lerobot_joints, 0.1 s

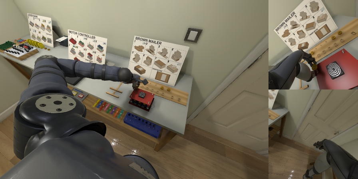R joints -8 64 54 127 79 -105 16, 357 -451 331, 0 0 -100, 100 0 0, 96, tips 15 -12 123, 21 106 124, 4 106 125, -13 107 122, -28 104 102. L joints 53 74 -74 124 33 -66 78, 474 322 95, 2 -2 -100, -96 -26 -1, 16, tips 15 -32 124, 24 -64 125, 6 -62 125, -10 -43 56, -22 -42 51. Torso joints 736. Base. Head 38 50. Camera 110 48 622, 50 40 -77, 62 -78 0
{"right_j1.pos": -8.2, "right_j2.pos": 64.5, "right_j3.pos": 53.8, "right_j4.pos": 126.8, "right_j5.pos": 79.0, "right_j6.pos": -105.0, "right_j7.pos": 15.8, "right_grip.pos": 100, "right_thumb_x.pos": 14.9, "right_thumb_y.pos": -12.0, "right_thumb_z.pos": 123.1, "right_index_x.pos": 21.1, "right_index_y.pos": 105.6, "right_index_z.pos": 124.2, "right_middle_x.pos": 3.9, "right_middle_y.pos": 106.2, "right_middle_z.pos": 125.3, "right_ring_x.pos": -12.6, "right_ring_y.pos": 106.7, "right_ring_z.pos": 121.6, "right_little_x.pos": -28.2, "right_little_y.pos": 104.4, "right_little_z.pos": 102.2, "left_j1.pos": 52.8, "left_j2.pos": 73.7, "left_j3.pos": -74.3, "left_j4.pos": 124.4, "left_j5.pos": 32.8, "left_j6.pos": -66.3, "left_j7.pos": 78.4, "left_grip.pos": 17, "left_thumb_x.pos": 14.8, "left_thumb_y.pos": -31.9, "left_thumb_z.pos": 124.0, "left_index_x.pos": 23.6, "left_index_y.pos": -63.9, "left_index_z.pos": 125.4, "left_middle_x.pos": 5.9, "left_middle_y.pos": -62.4, "left_middle_z.pos": 125.0, "left_ring_x.pos": -9.9, "left_ring_y.pos": -43.3, "left_ring_z.pos": 55.7, "left_little_x.pos": -22.3, "left_little_y.pos": -41.6, "left_little_z.pos": 50.5, "t1.pos": 735.6, "forward.pos": 0.0, "left.pos": 0.0, "turn_left.pos": 0.0, "pan.pos": 38.4, "tilt.pos": 50.4}

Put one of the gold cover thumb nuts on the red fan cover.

{"right_j1.pos": -8.2, "right_j2.pos": 64.4, "right_j3.pos": 53.8, "right_j4.pos": 126.7, "right_j5.pos": 78.9, "right_j6.pos": -104.9, "right_j7.pos": 15.7, "right_grip.pos": 100, "right_thumb_x.pos": 14.9, "right_thumb_y.pos": -11.9, "right_thumb_z.pos": 123.1, "right_index_x.pos": 21.1, "right_index_y.pos": 105.6, "right_index_z.pos": 124.3, "right_middle_x.pos": 3.9, "right_middle_y.pos": 106.2, "right_middle_z.pos": 125.3, "right_ring_x.pos": -12.6, "right_ring_y.pos": 106.7, "right_ring_z.pos": 121.6, "right_little_x.pos": -28.2, "right_little_y.pos": 104.3, "right_little_z.pos": 102.2, "left_j1.pos": 58.0, "left_j2.pos": 79.1, "left_j3.pos": -80.0, "left_j4.pos": 120.5, "left_j5.pos": 45.7, "left_j6.pos": -45.3, "left_j7.pos": 50.7, "left_grip.pos": 2, "left_thumb_x.pos": 17.4, "left_thumb_y.pos": -55.2, "left_thumb_z.pos": 115.6, "left_index_x.pos": 21.5, "left_index_y.pos": -49.9, "left_index_z.pos": 120.6, "left_middle_x.pos": 5.7, "left_middle_y.pos": -51.7, "left_middle_z.pos": 120.3, "left_ring_x.pos": -10.8, "left_ring_y.pos": -42.6, "left_ring_z.pos": 55.5, "left_little_x.pos": -22.0, "left_little_y.pos": -41.6, "left_little_z.pos": 50.5, "t1.pos": 735.6, "forward.pos": 0.0, "left.pos": 0.0, "turn_left.pos": 0.0, "pan.pos": 38.2, "tilt.pos": 50.4}
